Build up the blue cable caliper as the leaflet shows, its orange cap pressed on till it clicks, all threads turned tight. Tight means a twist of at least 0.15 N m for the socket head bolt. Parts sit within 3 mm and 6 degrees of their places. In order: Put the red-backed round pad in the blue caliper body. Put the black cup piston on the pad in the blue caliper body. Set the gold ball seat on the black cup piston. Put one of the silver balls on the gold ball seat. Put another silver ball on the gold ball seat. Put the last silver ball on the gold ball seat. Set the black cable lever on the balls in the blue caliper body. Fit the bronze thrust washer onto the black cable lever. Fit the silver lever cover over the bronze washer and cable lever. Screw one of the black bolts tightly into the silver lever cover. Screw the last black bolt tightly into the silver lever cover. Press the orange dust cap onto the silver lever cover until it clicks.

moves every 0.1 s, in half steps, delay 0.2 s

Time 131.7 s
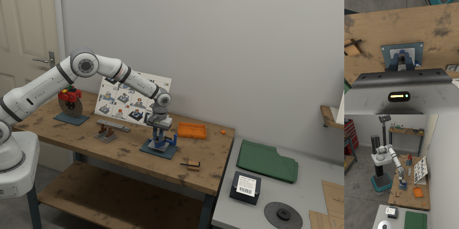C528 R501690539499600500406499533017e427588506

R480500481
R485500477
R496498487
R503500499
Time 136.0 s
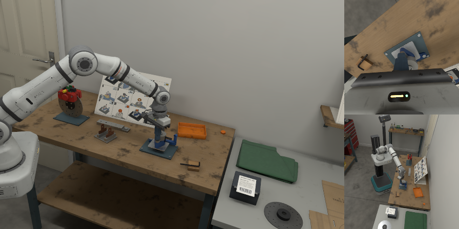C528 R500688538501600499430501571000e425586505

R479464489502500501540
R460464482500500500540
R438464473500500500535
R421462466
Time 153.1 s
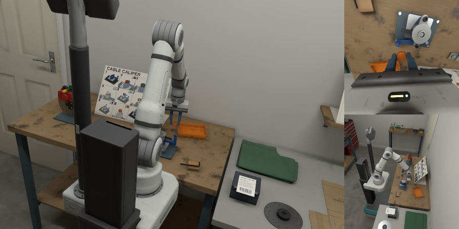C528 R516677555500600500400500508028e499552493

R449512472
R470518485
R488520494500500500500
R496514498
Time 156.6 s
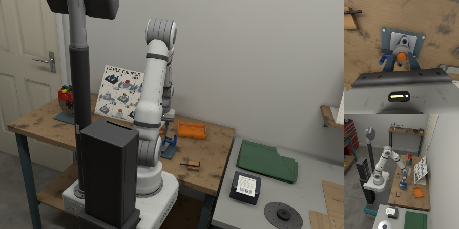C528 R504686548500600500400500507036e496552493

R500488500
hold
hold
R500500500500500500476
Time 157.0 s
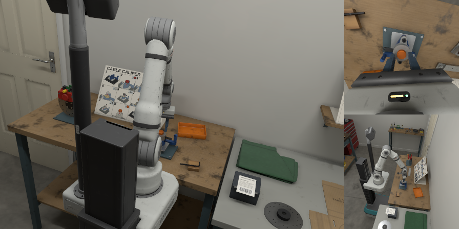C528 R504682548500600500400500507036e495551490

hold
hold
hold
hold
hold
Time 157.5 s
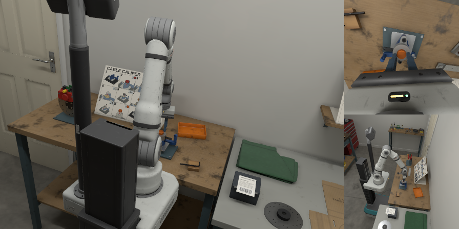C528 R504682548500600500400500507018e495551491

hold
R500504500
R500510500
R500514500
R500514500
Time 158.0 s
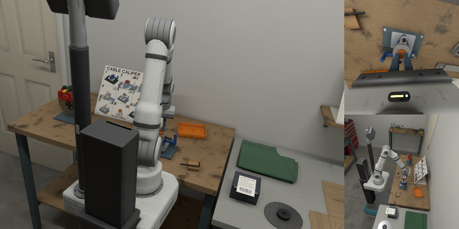C528 R504682548500600500400500507012e495551492

R500514500
R500520500
R500526500
R500528500
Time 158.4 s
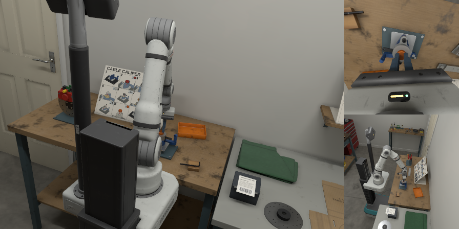C528 R504683548500600501400500507012e495551493

R500532500
R500536500
R500538500
R500540500
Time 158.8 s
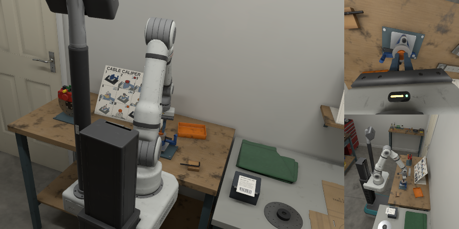C528 R504684548500600501400500507012e495551493

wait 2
R500526500
R500514500
R500504500
R501494498498500499526
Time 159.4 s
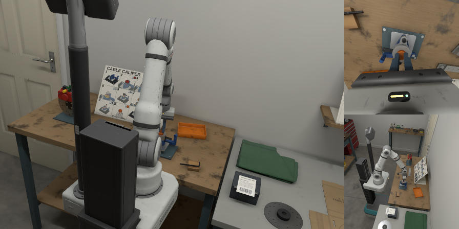C528 R504684548500600501400500507012e495551492

hold
R500494500
hold
hold
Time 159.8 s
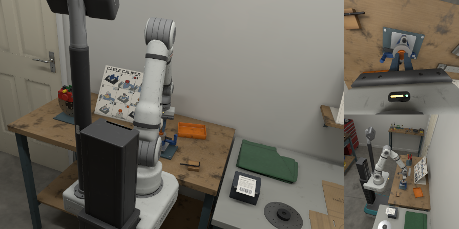C528 R504683547501600500400501507016e495551492

hold
R500502500
R500510500
R500518500
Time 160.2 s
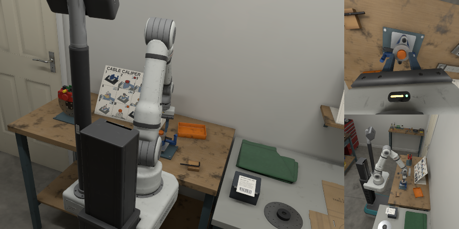C528 R504683548501600500400501507038e495551492

R500516500
R500508500
hold
hold
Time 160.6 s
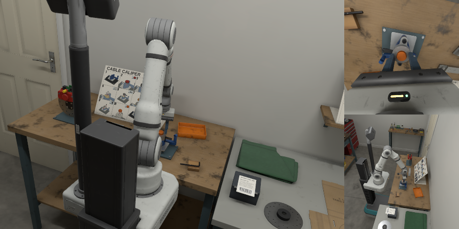C528 R504685548501600500400501507038e495552494

R500502500502500501462
hold
R501500498
hold
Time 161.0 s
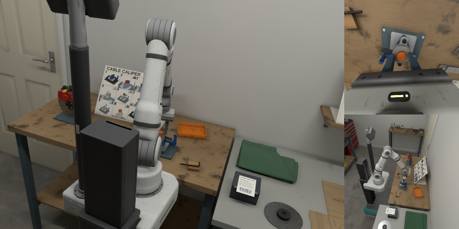C528 R504686548500600501400500507038e496552494

hold
hold
hold
hold
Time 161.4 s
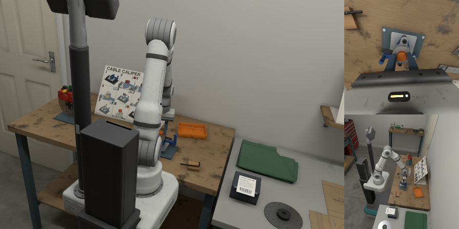C528 R504685548500600500400500507028e496552494

hold
hold
R500498500
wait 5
R500498500500500500517
hold
hold
hold
hold
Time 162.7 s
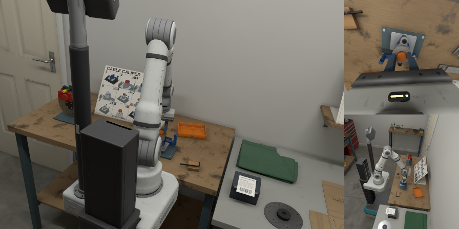C528 R504685548500600500400500507040e496552494

hold
R500498500
R500488500
R500476500
R500456500
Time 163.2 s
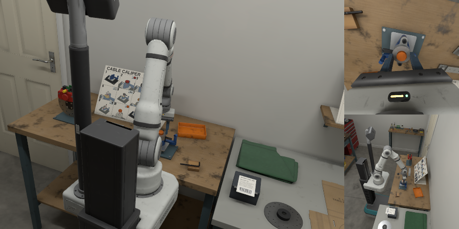C528 R504684548500600500400500507045e495551493

R500440500
R500432500
R500434500
R500442500
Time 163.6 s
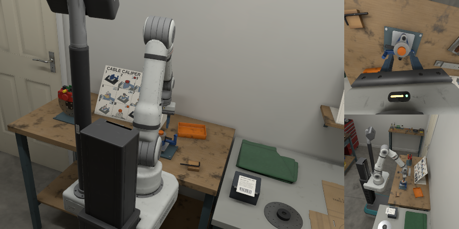C528 R504673548500600501400500507045e494548483

R500456500
R500474500
R500488500
R500494500
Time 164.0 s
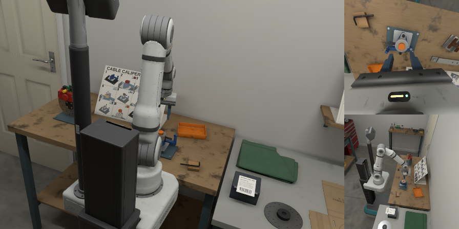C528 R504663548500600500400500507045e493547477

R500498500
hold
hold
hold
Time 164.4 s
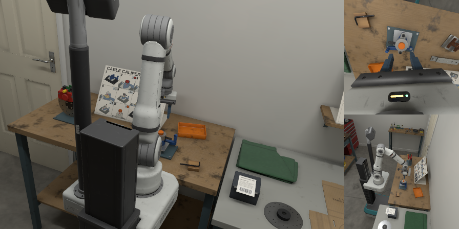C528 R504663548500600500400500507045e493547476

hold
hold
hold
hold
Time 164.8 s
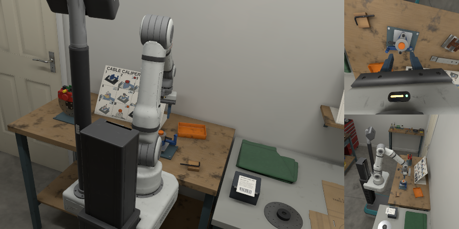C528 R504663548500600500400500507045e493547476

hold
hold
hold
hold
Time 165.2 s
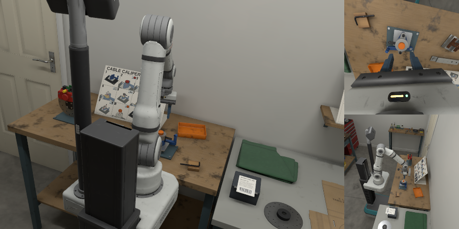C528 R504663548500600500400500507045e493547476

done
